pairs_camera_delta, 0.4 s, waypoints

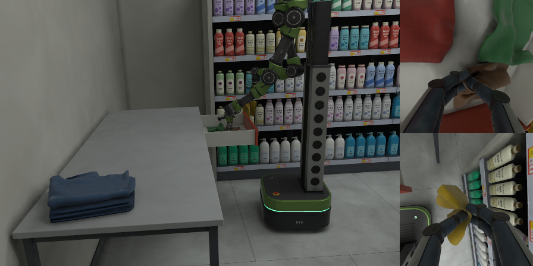R 409 -264 2880, -19 76 62, -3 -63 78, 0, tips 0 -5 144, 12 8 146, -12 8 146. L 219 -31 2588, 10 76 64, -15 -63 76, 0, tips 0 6 145, 12 -3 148, -12 -5 146. Base. Camera 1452, -4 -95 -30

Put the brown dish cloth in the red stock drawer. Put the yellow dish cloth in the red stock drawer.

R: position x=+0 y=+0 z=+0 rotation rx=+0.3 ry=+0.1 rz=-0.4 thumb thumb_x=+0 thumb_y=+27 thumb_z=-17 index index_x=+0 index_y=-22 index_z=-11 middle middle_x=+0 middle_y=-21 middle_z=-10 | L: position x=+1 y=+5 z=+0 rotation rx=+1.5 ry=+2.5 rz=+2.2 grip=+1 thumb thumb_x=+0 thumb_y=-30 thumb_z=-19 index index_x=+0 index_y=+26 index_z=-15 middle middle_x=+0 middle_y=+22 middle_z=-13 | base forward=+0 left=+0 turn_left=+0.0
